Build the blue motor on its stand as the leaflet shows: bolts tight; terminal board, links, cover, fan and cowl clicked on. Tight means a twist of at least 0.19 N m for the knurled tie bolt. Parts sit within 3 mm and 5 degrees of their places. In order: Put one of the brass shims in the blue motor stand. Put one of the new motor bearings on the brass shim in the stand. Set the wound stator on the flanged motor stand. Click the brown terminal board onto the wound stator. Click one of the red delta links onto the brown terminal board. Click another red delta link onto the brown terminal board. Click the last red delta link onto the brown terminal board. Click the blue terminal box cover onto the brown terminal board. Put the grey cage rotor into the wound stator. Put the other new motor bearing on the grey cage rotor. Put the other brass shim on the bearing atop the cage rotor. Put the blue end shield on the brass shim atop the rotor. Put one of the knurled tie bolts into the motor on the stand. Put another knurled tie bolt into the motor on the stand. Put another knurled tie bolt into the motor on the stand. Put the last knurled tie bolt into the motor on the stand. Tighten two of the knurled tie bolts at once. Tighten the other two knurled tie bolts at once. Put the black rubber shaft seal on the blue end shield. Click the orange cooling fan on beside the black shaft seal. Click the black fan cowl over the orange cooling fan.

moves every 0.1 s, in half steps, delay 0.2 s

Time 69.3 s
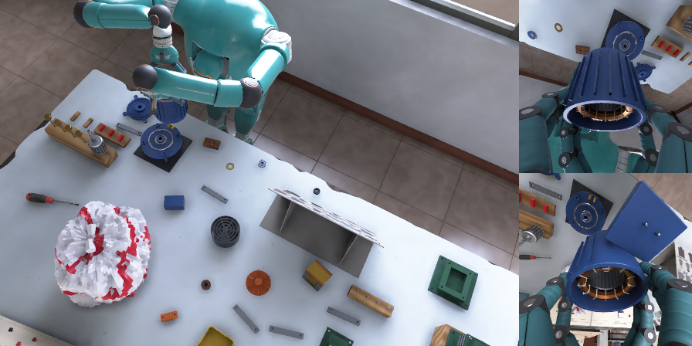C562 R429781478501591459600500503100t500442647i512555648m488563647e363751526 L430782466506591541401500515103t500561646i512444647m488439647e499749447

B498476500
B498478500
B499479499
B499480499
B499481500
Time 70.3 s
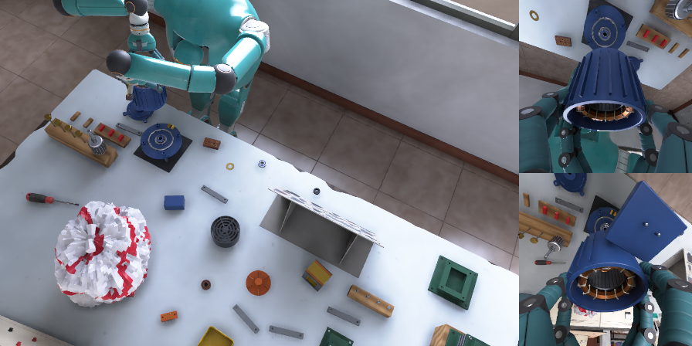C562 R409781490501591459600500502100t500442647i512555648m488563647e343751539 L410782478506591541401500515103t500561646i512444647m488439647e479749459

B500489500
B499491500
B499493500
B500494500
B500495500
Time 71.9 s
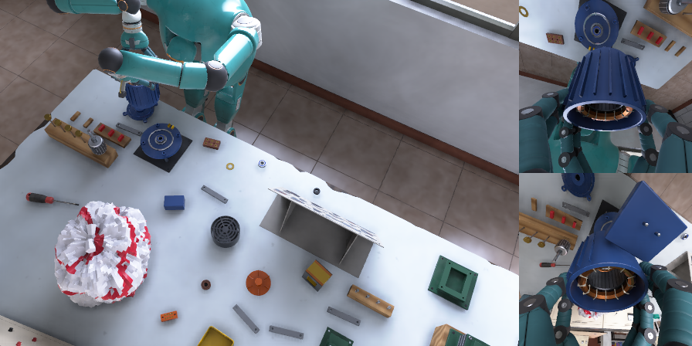C562 R403784494500591459600500502100t500442647i512555648m488563647e336753543 L404785481506591541401500515103t500561646i512444647m488439647e472751463

R512568468 L515576478
R514574467 L517580477
R514576467 L517584477
R514576467 L517584477
R513572470496502497500 L515578478
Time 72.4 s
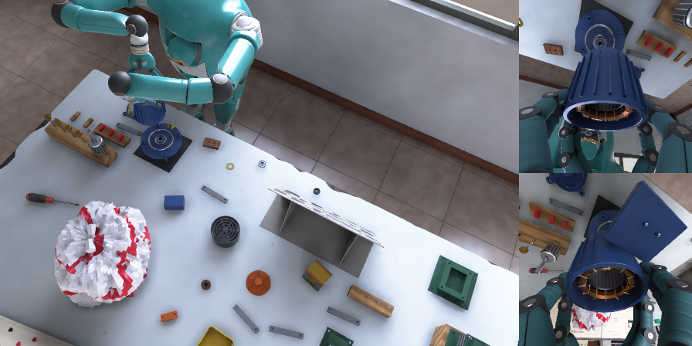C562 R406804487500591459600500502100t500442647i512555648m488563647e338764537 L407805475506591542401500515103t500561646i512444647m488439647e477762458

R511564475e508542489 L513572482
R507550480e506534494 L509558488
R504536486e503526496 L506544494
R501520490e502516499 L502526499
R502510495e500510500 L502516503502496499500
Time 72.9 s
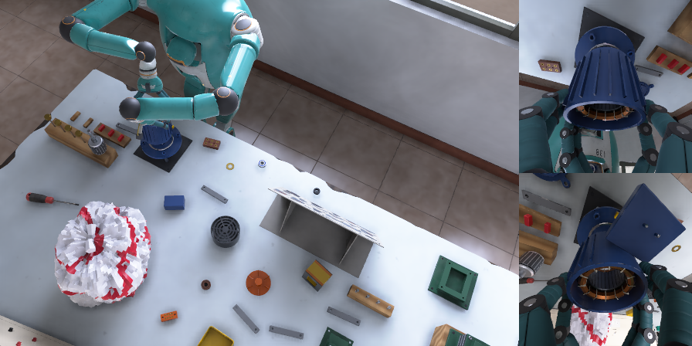C562 R410826480501591459600500502099t500443647i512555648m488563647e340777533 L411826468507591542401500516103t500561646i512444647m488439647e481773456

L500502504
R500490496
hold
hold
R496488493499502498500 L499496503504494500500
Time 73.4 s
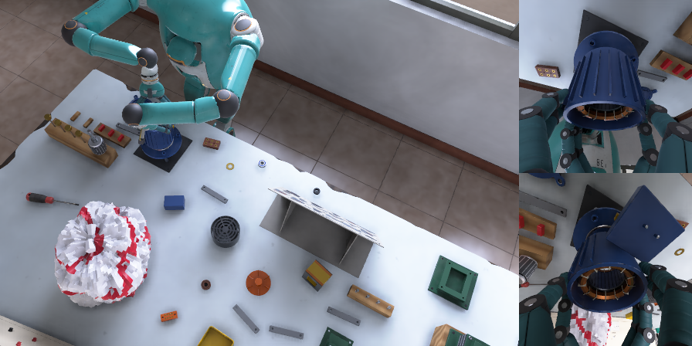C562 R410831480501591459600500503099t500443647i512554648m488563647e341780533 L411832468507591541401500516103t500561646i512444647m488439647e481775456

R496490493501498497500 L499500503508490498500
R493494492507494496500 L498508501514484497500
R491496491510490494500 L498512501518480495500m500545498
R491496491509492495500 L498510501516482496500
R493492492504496495500 L499504503511486496500
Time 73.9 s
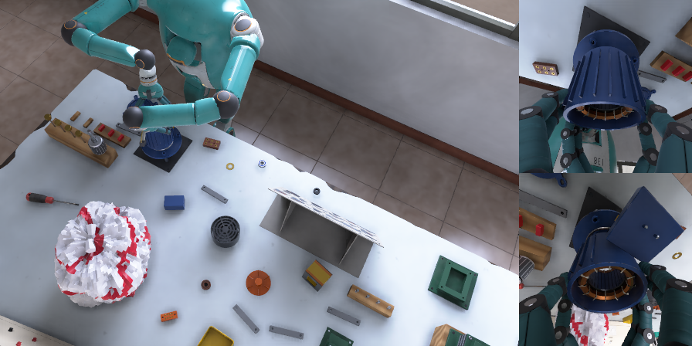C562 R409832480504593464600498508098t500443647i512554648m488563647e340781533 L411833467506589546401500512103t500561646i512444647m488439647e481777456

hold
hold
hold
R500486496498506501500 L500494504504496500500
R502484495501504502500 L503496505507496501500
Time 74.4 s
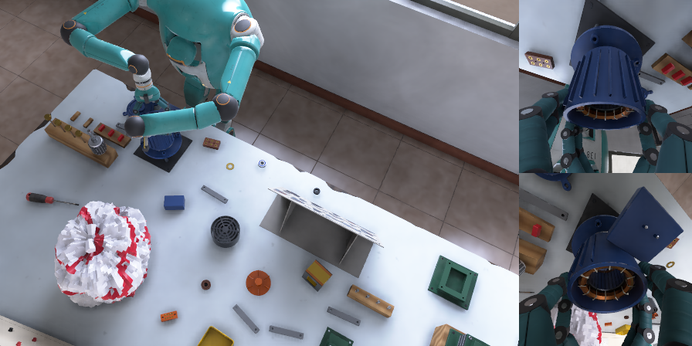C562 R408833479509595471599495515098t500443647i512554648m488563647e339782535 L411836467504585552400502505103t500561646i512444647m488439647e480780456

R503484496501504502500 L503496505507494501500
R503484496 L503494505507494501500
R500484496498506501500
R500484496 L500494504
hold
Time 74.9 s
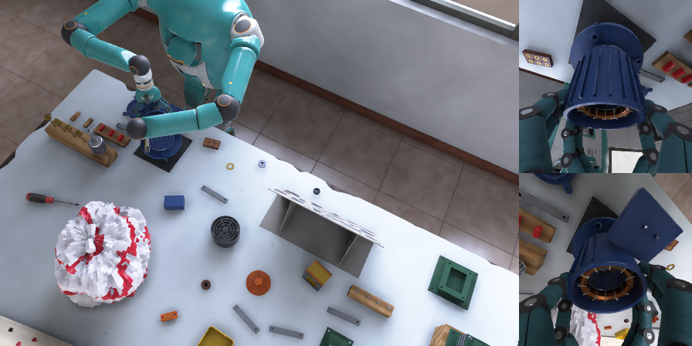C562 R409833480508596473599496516098t500443647i512554648m488563647e340781533 L411836468503583555400501504103t500561646i512444647m488439647e481781456

hold
R499488494 L499496503502496499500
R499492494 L499502503
R499496494 L499504503
R499496494 L499504503
R499494494 L499504503
R500494496 L500504504
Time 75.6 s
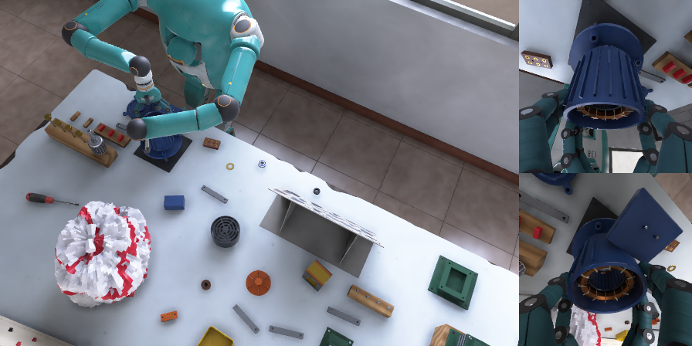C562 R409835480508596474599496515098t500443647i512553648m488563647e340782533 L411837468503584555400501505103t500561646i512444647m488439647e481782456

R500494496 L500504504
R500494496 L500502504
R500492496 L500500504
R500490496 L500500504
R500490496e500494500
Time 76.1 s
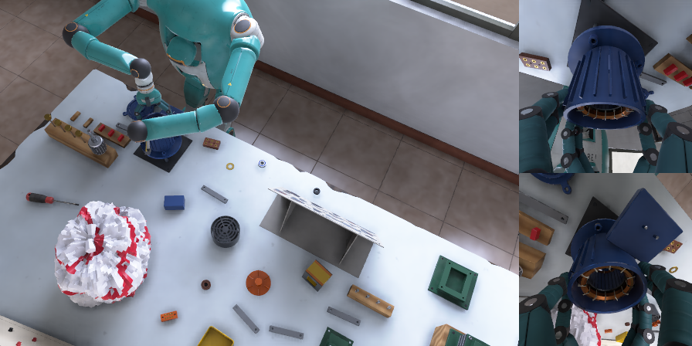C562 R409837479508596474599496515098t500443647i512553648m488563647e340783533 L411840467503584555400501504103t500561646i512444647m488439647e481783456

R499490494e500494500 L499498503
R499492494e500496500 L499500503
Re499498498 L500502504
R500494496 L500504504
R500496496
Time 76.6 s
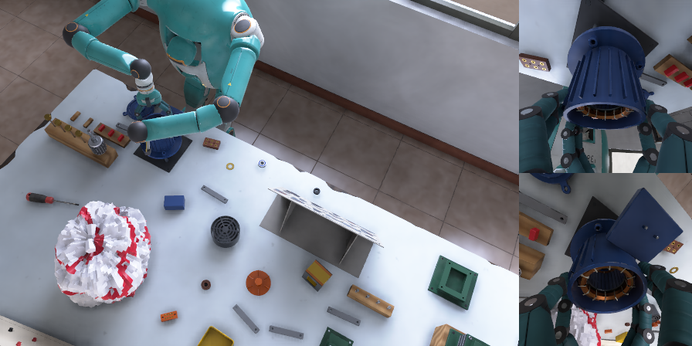C562 R409838479508596474599496515098t500443647i512553648m488563647e340784533 L411840467503584555400501504103t500561646i512444647m488439647e481784456

R500492500500500500500 L500496500500500500500
L501496502502498499500
L501496502
hold
hold
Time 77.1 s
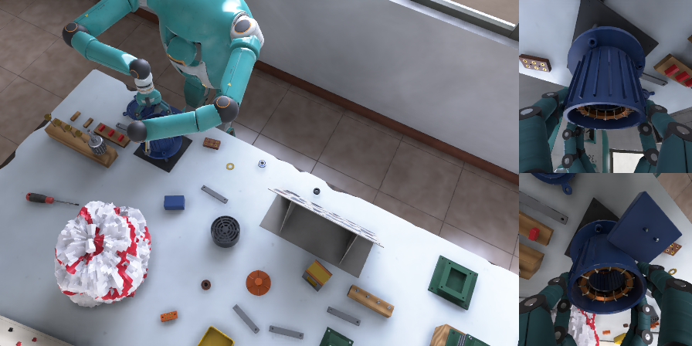C562 R409838480509596475598495517096t500444647i512552648m488562647e340784533 L411840468504584555400501505103t500561646i512444647m488439647e481784456

hold
R501500497t500529499i500480499m500472501 L500500504t500469500i500522500m500533501
R501498497t500509501i500494500m500492501 L500498504502494499500t500491502i500507501m500509502
Rt500499500i500501500m500501500 Lt500501500i500499500m500499500
R501496497t500498500i500502500m500502500 L500496504t500502500i500498500m500498500
Rt500497500i500503500m500503500 Lt500503500i500497500m500497500
R501494497t500495500i500505501m500504501 L498496505t500504500i500495500m500496500
Rt500491499i500510500m500507500 L498496505502498499500t500505500i500491500m500494500
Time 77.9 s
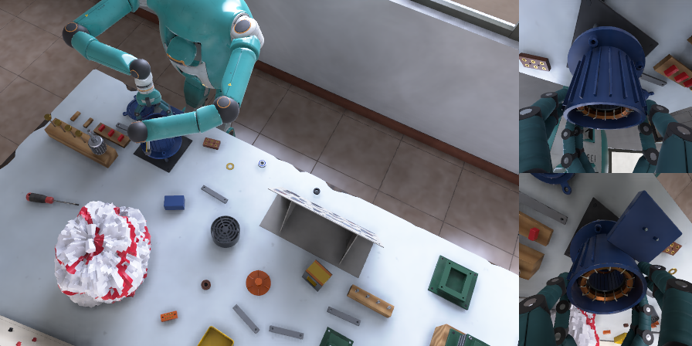C562 R409838480509596474599496517101t500441647i512554648m488564647e340784533 L411840467503583555400501504108t500564646i512441647m488437647e481784456

Rt500492499i500511499m500504500 Lt500504500i500493500m500495501
Rt500494498i500507498m500500499 Lt500501500i500495500m500497501
Rt500499500m500496500 Li500499500m500500501
Rt500501500m500496500 Lm500503500
Lt500501500m500502500
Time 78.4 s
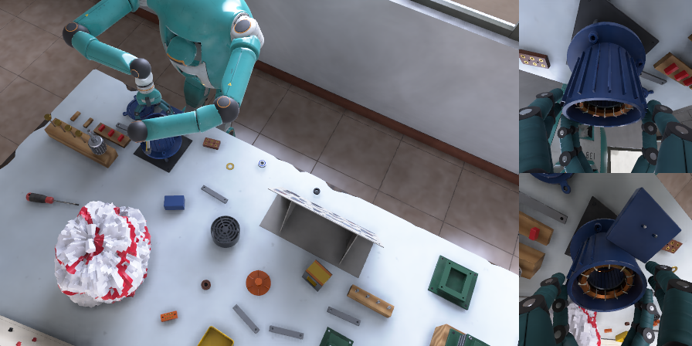C562 R409837479508596474599496515119t500432646i512565647m488570647e340784533 L411840468503583556400501503123t500570646i512432647m488428647e481784456

Lt500503500i500498500m500500499
Lt500505500i500495500m500498500
Lt500505500i500494500m500497500
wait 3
L500500500
R500498500t500496500i500504500m500504500 L501498497t500496500i500505500m500504500
R498490505 L502490495t500491503i500507502m500507502
R498480513 L502478487t500497500i500503500m500503500
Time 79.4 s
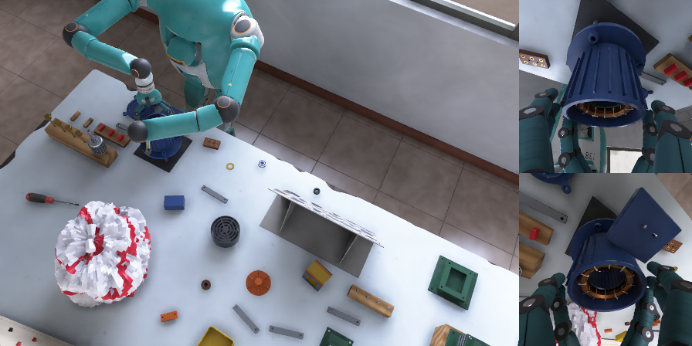C562 R409837479508596474599496515117t500432646i512566646m488566647e340784533 L411840468503583556400501503126t500575645i512426647m488426646e481784456

R495464524 L504460475t500491503i500506502m500507502
R493450536502500499500 L509448463497500502500t500481503i500514503m500515503
R488446552505500502500 L513446445489500501500t500499500i500501500m500502500
R483452569509498504500 L520450434479502500500t500494501i500506501m500506501
R469466581510488506500 L546460451471504502500t500506496i500498497m500498497
